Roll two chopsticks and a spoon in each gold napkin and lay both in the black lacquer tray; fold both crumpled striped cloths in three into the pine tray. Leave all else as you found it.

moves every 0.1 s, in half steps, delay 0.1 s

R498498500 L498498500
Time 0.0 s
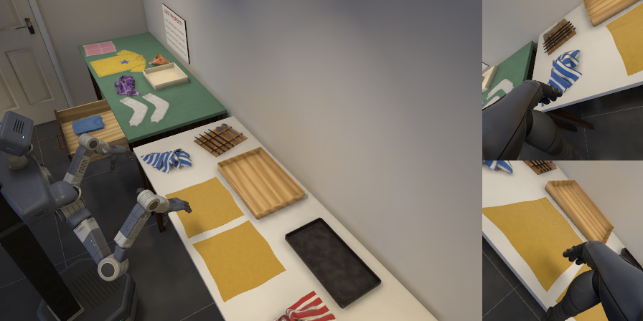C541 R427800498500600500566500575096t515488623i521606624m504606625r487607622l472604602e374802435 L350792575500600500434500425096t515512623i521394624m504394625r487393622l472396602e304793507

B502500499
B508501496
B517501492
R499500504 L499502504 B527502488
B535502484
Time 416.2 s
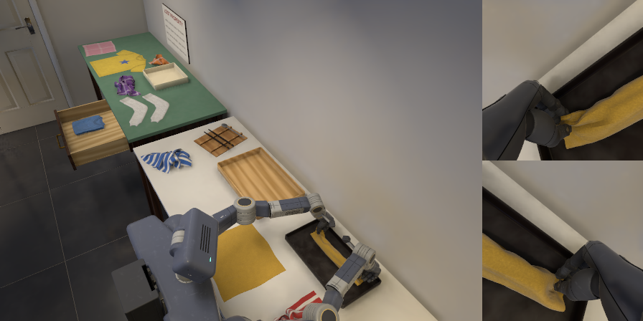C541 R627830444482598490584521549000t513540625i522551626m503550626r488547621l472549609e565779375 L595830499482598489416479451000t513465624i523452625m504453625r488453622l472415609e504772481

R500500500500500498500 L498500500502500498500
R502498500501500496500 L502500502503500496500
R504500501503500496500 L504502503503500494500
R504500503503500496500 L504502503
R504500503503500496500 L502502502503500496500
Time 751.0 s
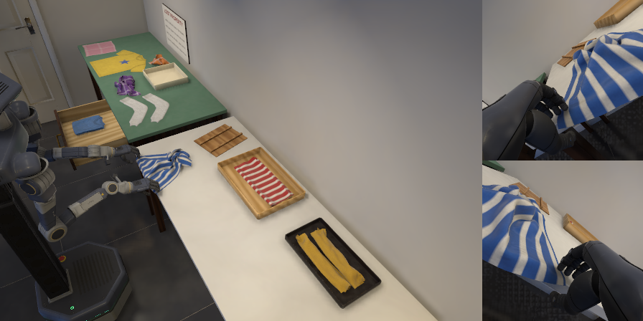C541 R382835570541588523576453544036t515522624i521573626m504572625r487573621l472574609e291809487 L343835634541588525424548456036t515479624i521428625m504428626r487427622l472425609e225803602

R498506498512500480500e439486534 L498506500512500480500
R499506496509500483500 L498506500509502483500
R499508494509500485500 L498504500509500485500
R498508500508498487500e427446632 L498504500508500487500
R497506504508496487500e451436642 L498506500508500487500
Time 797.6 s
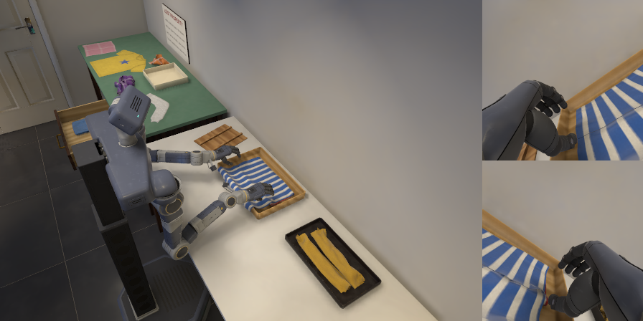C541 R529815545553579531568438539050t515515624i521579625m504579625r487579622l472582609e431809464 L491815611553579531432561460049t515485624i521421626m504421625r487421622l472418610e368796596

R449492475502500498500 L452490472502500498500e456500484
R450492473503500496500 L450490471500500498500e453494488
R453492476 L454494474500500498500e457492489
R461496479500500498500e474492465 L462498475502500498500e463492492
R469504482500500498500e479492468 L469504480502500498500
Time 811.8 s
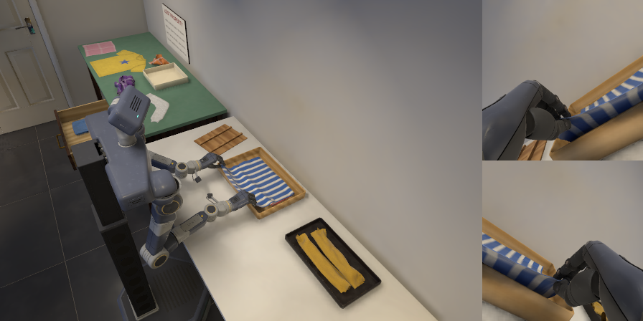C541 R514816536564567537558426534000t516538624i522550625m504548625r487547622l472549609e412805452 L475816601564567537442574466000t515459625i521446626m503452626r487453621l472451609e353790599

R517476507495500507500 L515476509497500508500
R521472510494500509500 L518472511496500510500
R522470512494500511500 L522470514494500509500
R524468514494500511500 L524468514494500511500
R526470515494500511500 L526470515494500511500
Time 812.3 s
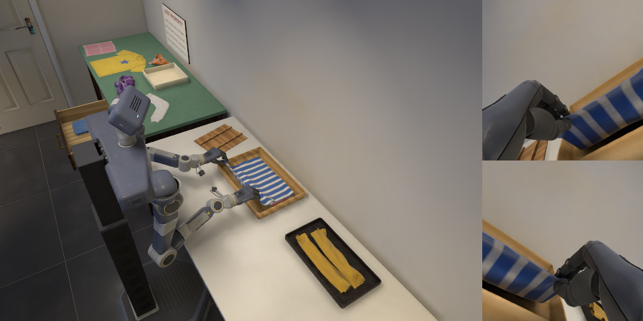C541 R519810539559573534563432536000t516538624i522550625m504548625r487547622l472549609e420808455 L480810604559573534437568463000t515459625i521446626m503452626r487453621l472451609e358789602

R524474512494500511500 L526474515494500511500
R524478512494500511500 L524478514494500511500
R522482512494500509500 L522482512494500509500
R522486512494500509500 L522486512494500509500
R522488512494500509500 L522488512494500509500
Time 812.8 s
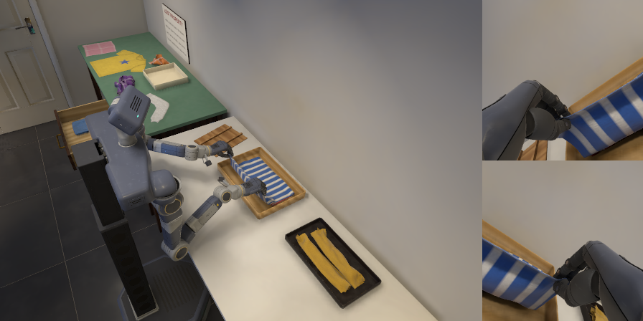C541 R525804543551581530570441540000t516538624i522550625m504548625r487547622l472549609e432809464 L487804608551581530430559459000t515458625i521446626m503452626r487453621l472451609e368784611

R524488512494500511500 L522488514494500509500
R524488512494500511500 L524488514494500509500
R524490512494500511500 L524488512494500511500
R524492512494500509500 L524490512494500511500
R524492512494500509500 L524492512494500509500
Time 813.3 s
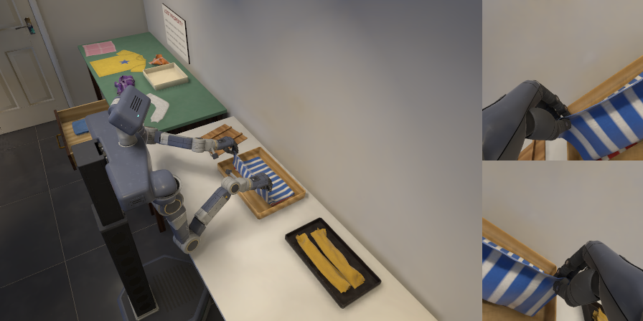C541 R532801547543587525575451543000t516538624i522550625m504548625r487547622l472549609e443808472 L493802612543587525425549456000t515458625i521446626m503452626r487453621l472451609e378776617

R524494512494500509500 L524494512494500509500
R524494512494500509500 L524494512494500509500e536466516
R524498512494500511500 L524498514494500511500
R526500513494500511500 L524500514494500511500
R528504515494500511500 L526504515494500511500
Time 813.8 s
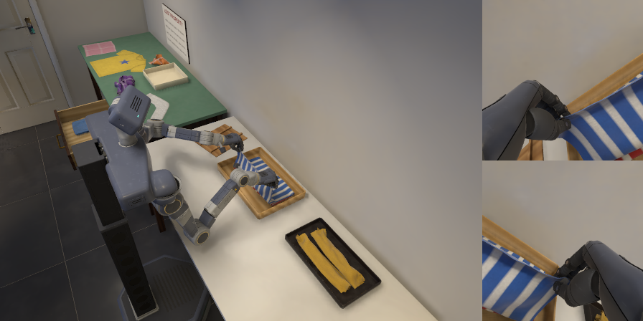C541 R538801550534592520580461546000t516538623i522550625m504548625r487547622l472549609e453804480 L500801616534592520420539454000t515458625i521446626m503452626r487453621l472451609e387768622

R526506515494500511500 L528506515494500511500
R524506514494500509500 L526506515494500509500
R522506512494500509500 L522504512495500507500
R517504509497500508500 L515504507497500508500
R510502504497500504500 L510502504
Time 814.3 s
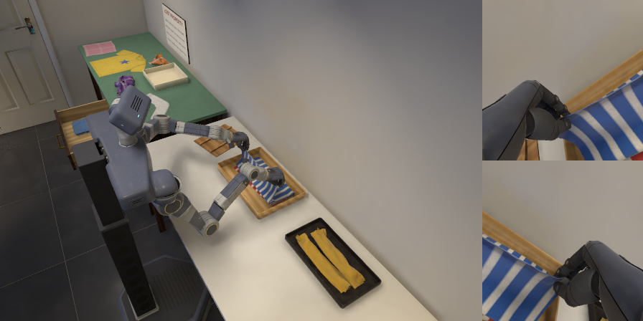C541 R545803554524596514583472548000t516538623i522550626m504548625r487547622l472549609e462799486 L507803620525596514417528452000t515458625i521446626m503452626r487453621l472451609e396762622

R504500501 L504500501500500502500
hold
hold
hold
hold
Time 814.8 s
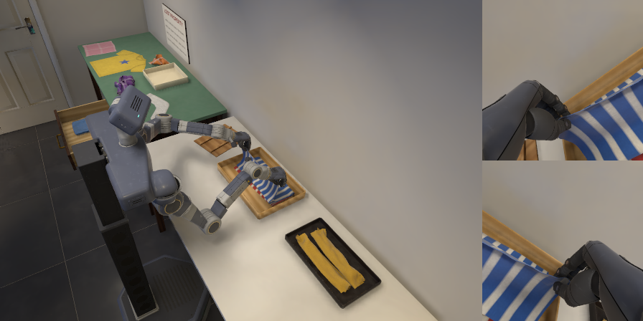C541 R547803555523597513583474548000t516538623i522550626m504548625r487547622l472549609e464797487 L508803621522597513416526452000t515458625i521446626m503452626r487453621l472451609e398761622

R498500498
hold
R500500498500500502500 L500500500
R504502501 L504502503498500502500
R510506504497500504500 L509506506497500506500e516486501
R515510509497500508500 L515510509497500508500e527484498
R520514512494500509500 L521514510495500507500e534488494
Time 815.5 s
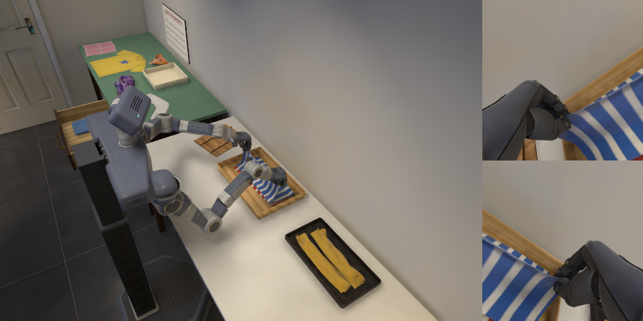C541 R548804556521597512584476549000t516538623i522550626m504548625r487547622l472549609e465797488 L509804621520597512416524451000t515458625i521446626m503452626r487453621l472451609e399760622

R524516512494500509500 L524516512494500509500
R524518514494500511500 L524516512494500511500
R524520512494500511500 L524518512494500511500
R522520512494500509500 L522520512494500509500
R519520509494500509500 L518520511494500509500
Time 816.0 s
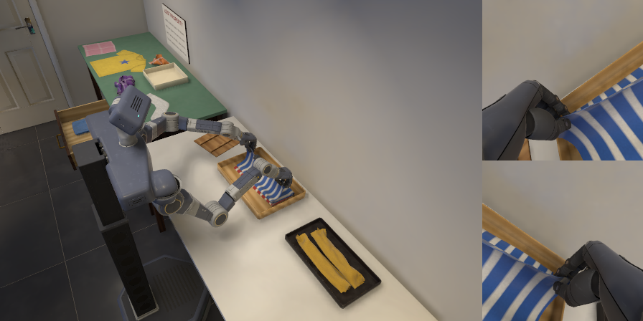C541 R554810560511599506586487550000t516538623i522550626m504548625r487547622l472549609e472790493 L516810625511599507414513450000t515458625i521446626m503452626r487453621l472451609e408757620

R515520509494500509500 L515520509494500509500
R511520506497500508500 L511520506497500508500
R509522506497500506500 L509524506497500506500
R510524504497500506500 L510526504497500508500
R510526504497500508500 L510526504497500508500
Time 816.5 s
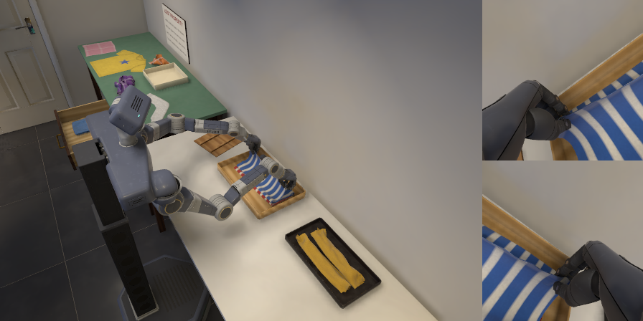C541 R558816562503600502586496550000t516538623i522550626m504548625r487547622l472549609e477784497 L520816627503600502413504450000t515458625i521446626m503452626r487453621l472451609e416757616

R510526504497500508500 L510526504497500506500
R508526503497500506500 L508526503497500506500
R506522503497500504500 L506522503497500506500
R504516503497500504500 L502516502
R502510500 L500510500500500502500
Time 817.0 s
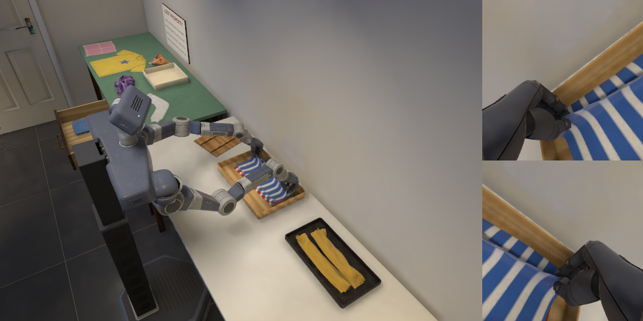C541 R561823563497600498586503550000t516538623i522550626m504548625r487547622l472549609e481778500 L522823629497600498413496450000t515458625i521446626m503452626r487453621l472451609e423759610

R498506500 L500506500
R498502498
hold
hold
hold
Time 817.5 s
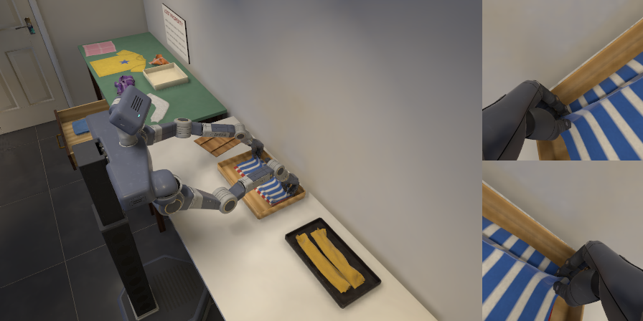C541 R562825564496600498586505550000t516538623i522550626m504548625r487547622l472549609e481777500 L523825629496600498413495450000t515458625i521446626m503452626r487453621l472451609e424759609

hold
R496498497
L496496497
hold
R496498497
hold
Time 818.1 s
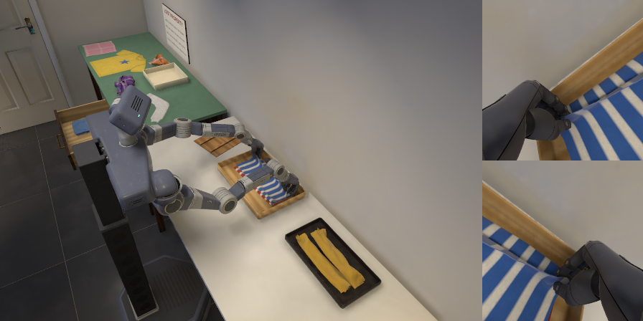C541 R561825564496600498586505550000t516538623i522550626m504548625r487547622l472549609e481777500 L523825629496600498413495450000t515458625i521446626m503452626r487453621l472451609e424759609

hold
hold
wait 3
R500498500 L500498498
R502498500 L502498500
R502500500 L504498501
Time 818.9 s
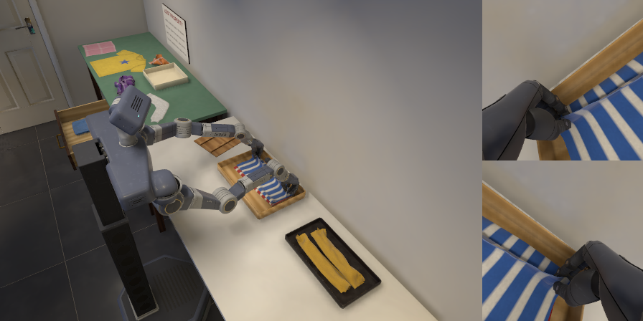C541 R562825564496600498586505550000t516538623i522550626m504548625r487547622l472549609e481777500 L523825629496600498413495450000t515458625i521446626m503452626r487453621l472451609e424759609

R502500500 L504498501
L502498500
hold
hold
hold
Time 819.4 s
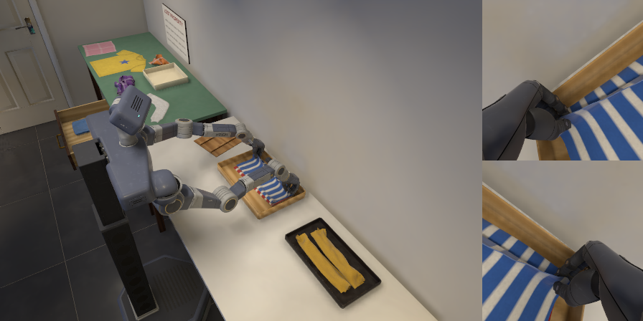C541 R562825564496600498586505550000t516538623i522550626m504548625r487547622l472549609e482775501 L524825630496600498413495450000t515458625i521446626m503452626r487453621l472451609e426759607

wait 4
R498498498t501512496i498490496m500498499r500501500l500502500 L498498498t502484494i500509496m501504497r500499501l500499500
R500498500t500504499i499500499m500505500r500508501l499507501 L500498500t501495497i500502498m501496498r500492501l498493501
R502498500t500494500i499511500m500513500r499517502l499514501 L500498500t500508499i500493499m501488499r500486501l499486500
R502500500t500490501i499511499m500513500r500512500l500515500 L502500500t500513500i500491500m501488499r500489500l501485500
R502500500t500489501i499513499m500512500r501508499l501509499 L504500501t500515501i500491500m501487500r500492499
R504500501t500494501i500507500m500506501r501504499l501506499 L504498501500500498500t500508501m500493501r500494499l501495499
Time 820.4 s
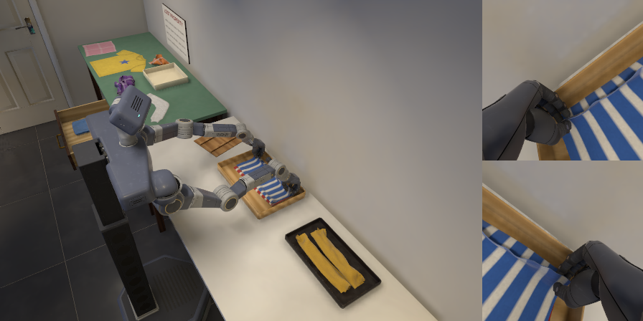C541 R563825565496600498586505550010t515534623i521558625m504559625r487561623l471561610e483774501 L525826630496600498413495450007t515463624i521440625m504442625r487441622l471438610e427759606

R504500503500500498500t500499501i500503501m500502501 L504498501t500502500i500499500m500497500
R504498503 L504500503500500498500
R506500503503500496500t500501500i500499500 L506498503503500496500m500501500l500499500
R508500501503500496500 L506498503
R508498503503500496500 L506500503503500496500
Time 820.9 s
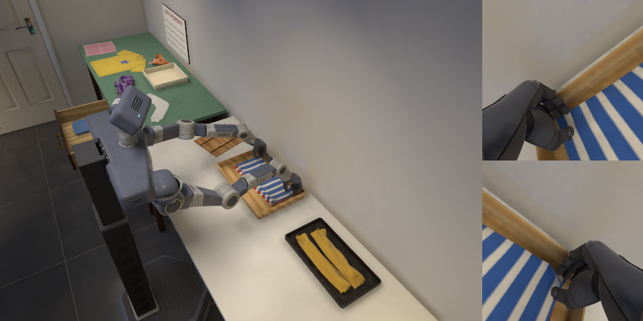C541 R565826566497600498586503550020t515529625i521565626m504564626r488565622l472567609e484772502 L527826632497600499413497450020t515471624i521436625m504435625r487435621l472433609e429759605

R510498504503500494500 L508500503503500494500
R508500503503500494500 L508500503503500494500
R506500503503500494500 L507498505503500494500
R506498503503500494500 L506498503503500496500
L502498500503500496500
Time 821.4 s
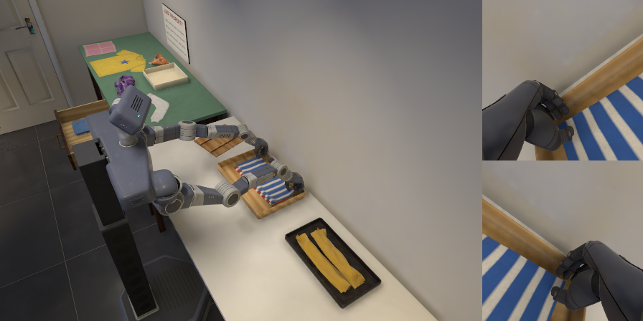C541 R568826568502600501586498551020t515530624i521564625m504564626r488565622l472567609e485770503 L530826633501600501413502450019t515471624i521436625m504437625r487435621l472433609e431759602

R500496500 Lm500497501
L496498499
R496498497
hold
Lm499498500
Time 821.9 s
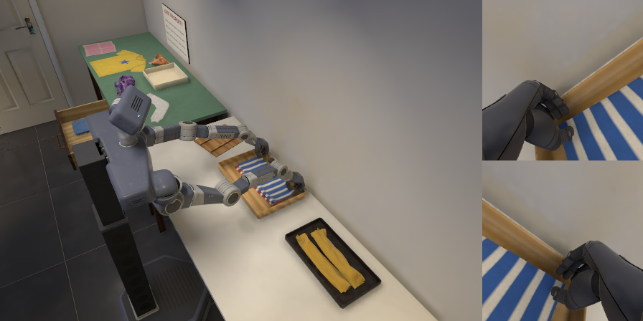C541 R569826568503600502586497551020t515530624i521564625m504564626r488565622l472567609e485769504 L531826634503600502413503450020t515471624i521436625m504436625r487435621l472433609e431759602

hold
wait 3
R495492495502500498500 L494492497
R495486495 L493486495502500498500m501501500
R493480495503500496500 L491478494503500494500e484492524
R491474494503500494500 L489474494503500494500
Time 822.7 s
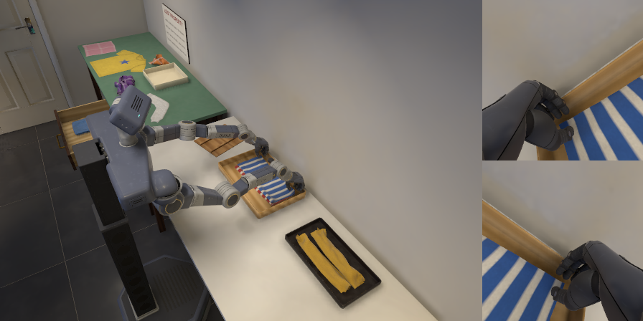C541 R569825568504600503586496550020t515530624i521564625m504564626r488565622l472567609e484771503 L531825634503600503413504450020t515471624i521436625m504435625r487435621l472433609e430759603

R489472494503500492500 L489470494503500492500
R489468492503500492500 L487470492503500492500
R487470492505500493500 L486472489503500492500
R486470489505500493500 L484470489505500493500
R480470488506500491500 L480468486506500491500
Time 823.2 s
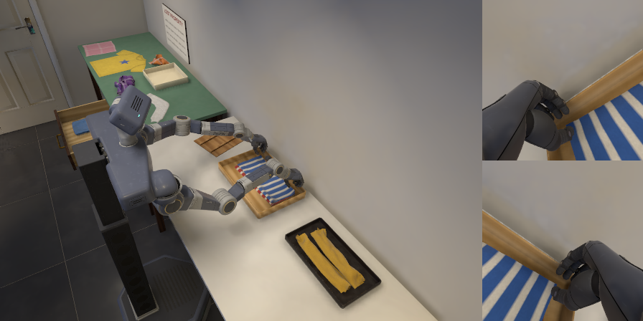C541 R567818567510599506586488550020t515530624i521564625m504564626r488565622l472567609e480779499 L529818633510599506414512450020t515471624i521436625m504436625r487435621l472433609e422757611

R478468486506500491500 L478468486506500491500
R476468486506500491500 L476468486506500491500
R478470486506500491500 L478470486506500491500
R485482491503500494500 L486482489
hold
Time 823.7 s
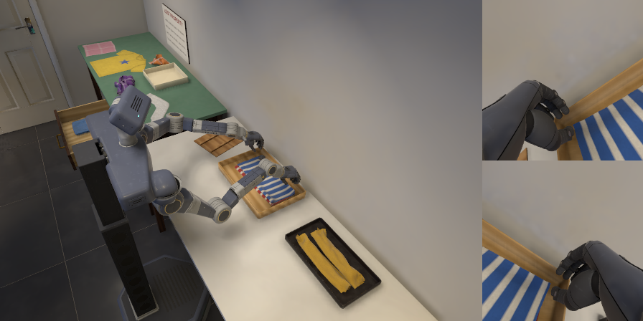C541 R562810564519598511584478549020t515530624i521564625m504564626r488565622l472567609e474788494 L524810630519598511416522451020t515471624i521436625m504436625r487435621l472433609e413757618

hold
hold
hold
hold
hold
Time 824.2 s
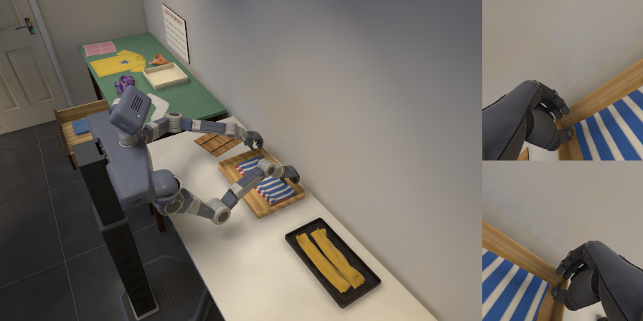C541 R562809564519597511584478549020t515530624i521564625m504564626r488565622l472567609e474788494 L523809629519597512416522451020t515471624i521436625m504436625r487435621l472433609e412757618

R498498498 L500498500
hold
hold
hold
R482488485503500496500t500496500i500504500m500504500r500504500l500504500 L478490488503500496500t500505500i500495500m500495500r500495500l500495500e478498510
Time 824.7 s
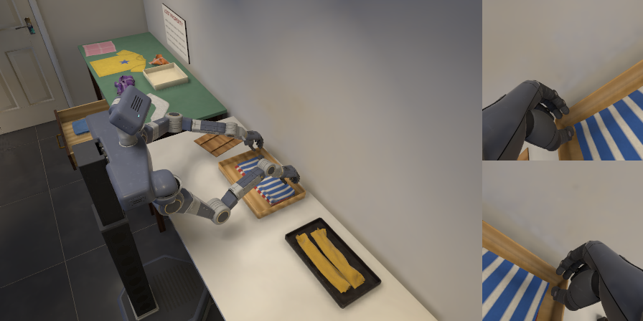C541 R562809564519597511584478549020t515530624i521564625m504564626r488565622l472567609e474788494 L523809630519597511416522451020t515471624i521436625m504436625r487435621l472433609e412757618

R464480472503500492500t500487500i500512500m500512500r500511500l500512500 L459480481503500492500t500513500i500487500m500487500r500488500l501488500
R455476464506500491500t500480500i500520500m500517500r500515500l499519500 L451474479506500491500t500521500i500479500m500483500r500481500l499480500
R457472466506500491500t500475500i500524500m500522500r500520501l499522498 L451474479506500491500t500525500i500475500m500480501r500476500l500480499
R461474467506500491500t500474500i500526500m500523501r500526500l500522495 L453474480506500491500t501523501i500474500m500476501r500474500l500480496
R463478469506500491500t500477498i500522498m500524499r500523500l501517493 L455476480506500491500t500521499m500476500l501485494e454510510
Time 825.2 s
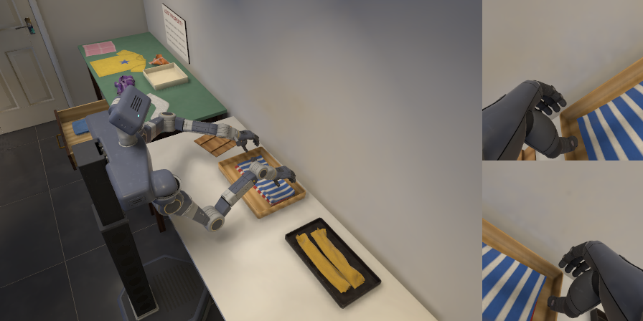C541 R554804558526595515583470548058t515510625i521584626m504582626r488581622l471587609e467795488 L514804626526596515417530452060t515491625i521414626m504418626r487415622l472412609e402759622

R461480467503500492500i500512498m500516499r500515499 L453480480505500493500t500513498i500491499l500490495e456508509
R461480467503500492500r500508499l500505497 L453480480505500493500i500496499r500494500l500493496e457512505
R461484467506500491500r500504499l500501500 L451484477503500492500e455518500
R459488465505500493500 L451488477503500492500e454520498
R458490462505500493500l500500501 L449490479505500493500e452522496
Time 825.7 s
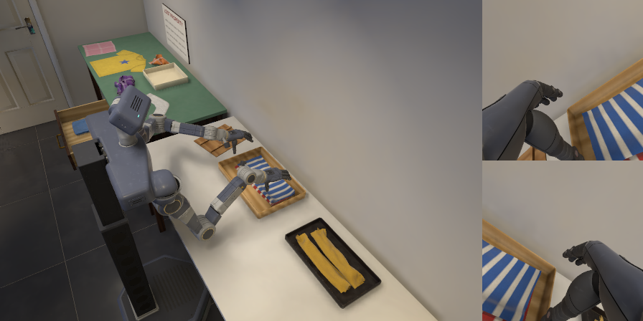C541 R544799549534592520580461546096t515488623i521605624m504606625r488606622l472604602e457803481 L502799621533592519420538454096t515512623i521395625m504394626r487394622l473398604e388763624

R454494462505500493500 L445492476505500493500e448522493
R451496457503500492500 L441494476503500492500e441524488
R449494453503500492500 L437496475505500493500e438524485
R448496450505500493500l500502499 L433496474505500493500e432524480
R448498450505500493500 L431496474505500493500e429524476
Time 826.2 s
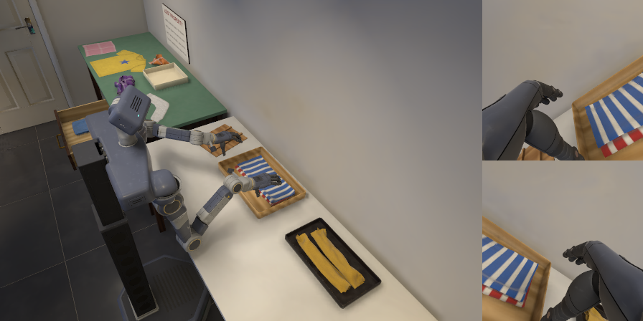C541 R531797539540588523576453545096t515487623i521605624m504606625r488607621l472603603e443808471 L487797615540588524424547456096t515512623i521396625m504394626r487393622l473398604e372770621

R448496450503500492500 L433496474503500492500e430520472
R450496451503500492500 L435498475503500492500e430514470
R453498455503500492500 L441498478505500495500
R458500460503500494500 L445498478505500495500
R464498463503500496500 L452498482503500494500
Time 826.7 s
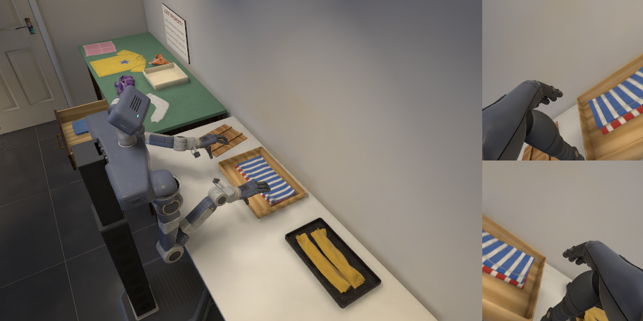C541 R517796526547584527573446542096t515487623i521605624m504606625r488607621l472604602e424808459 L469796609547584528427554458096t515512623i521396625m504394626r487393622l473398604e353775613

R471498469503500496500 L462498485
R479500478503500496500 L473500489500500498500
R486500487 L483500493
R493500493
L496498497
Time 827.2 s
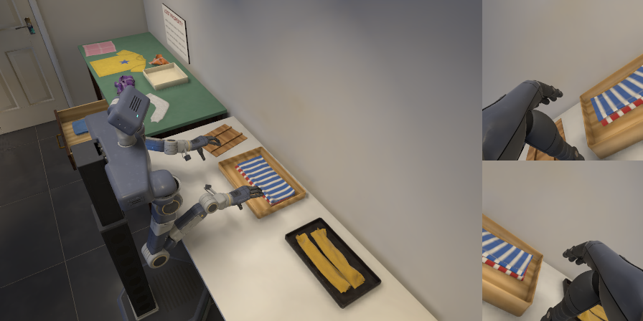C541 R510795519550582529571443541096t515487623i521605624m504606625r488607621l472604602e412806453 L460795606550582529429557459096t515512623i521396625m504394626r487393622l473398604e342775606

hold
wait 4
L500500500
hold
L498500498
R498498498
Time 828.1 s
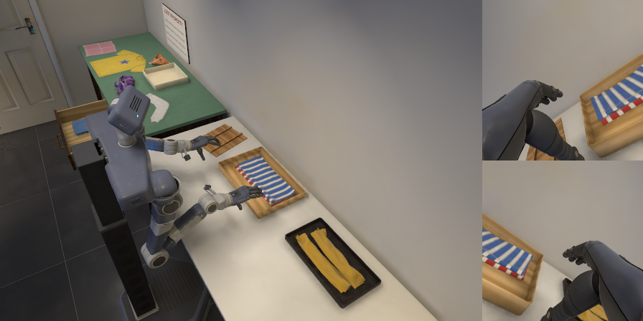C541 R510796519549582529571443541096t515487623i521605624m504606625r488607621l472604602e412805452 L460796606549582529429557458096t515512623i521396625m504394626r487393622l473398604e342775606

hold
hold
hold
hold
hold
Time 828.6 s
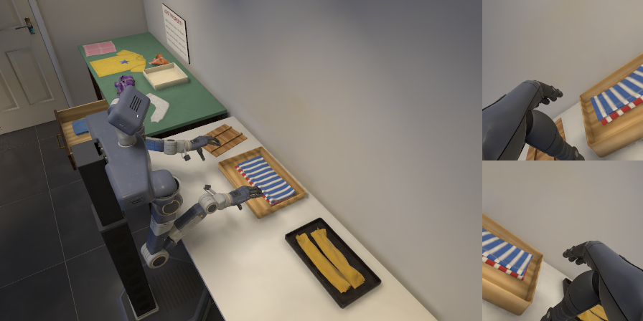C541 R510796519549582529571443541096t515487623i521605624m504606625r488607621l472604602e412805452 L460796606549582529429557458096t515512623i521396625m504394626r487393622l473398604e341775606

hold
hold
hold
hold
hold
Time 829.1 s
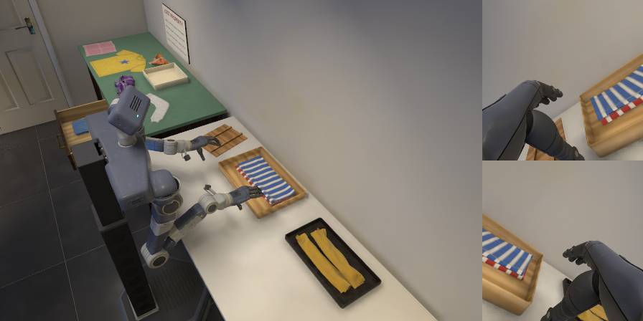C541 R510796519549582529571443541096t515487623i521605624m504606625r488607621l472604602e412805452 L460796606549582529429557458096t515512623i521396625m504394626r487393622l473398604e341775606

done
